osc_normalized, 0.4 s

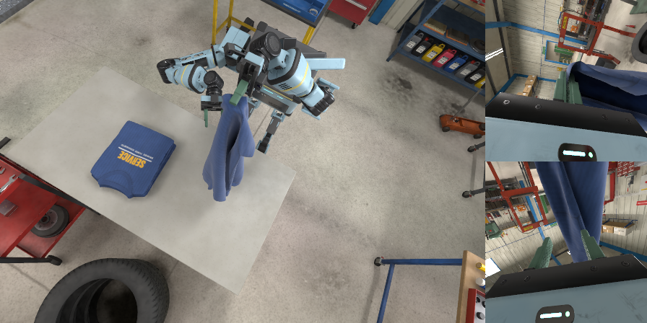R 505 -107 1171, 85 51 -8, -52 86 0, 55. L 613 -5 1526, 100 5 -5, -5 -1 -100, 3. Base. Camera 979 119 2043, -40 -5 -91, -45 88 15

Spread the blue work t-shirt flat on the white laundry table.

[0.014, 0.081, -0.005, 0.008, 0.002, -0.123, 0.00, 0.005, -0.008, -0.002, -0.007, -0.004, 0.015, 0.99, 0.000, 0.000, 0.000]
